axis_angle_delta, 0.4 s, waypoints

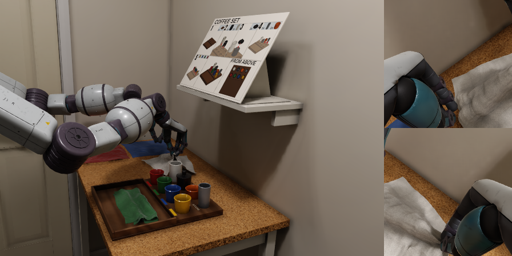R 886 -115 105, 1 0 -100, 100 -3 1, 0, tips 20 49 153, 26 63 154, 6 60 153. L 908 77 107, 2 0 -100, -98 20 -2, 0, tips 20 -48 152, 31 -64 154, 6 -63 154. Base. Camera 190 -1264 570, 55 80 -26, 83 -56 4

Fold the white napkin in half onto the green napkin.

right position: -2.6 0.3 3.0; rotation: -0.05 0.99 0.16 0.4; thumb: 0.5 2.8 -1.2; index: 0.3 -1.8 -0.8; middle: 0.1 -0.7 -0.4
left position: -2.6 0.3 3.2; rotation: -0.27 0.95 -0.15 0.3; thumb: 0.3 -2.0 -0.8; index: -0.1 1.3 -0.5; middle: 0.1 0.7 -0.4
base: 0.0 0.0 0.0
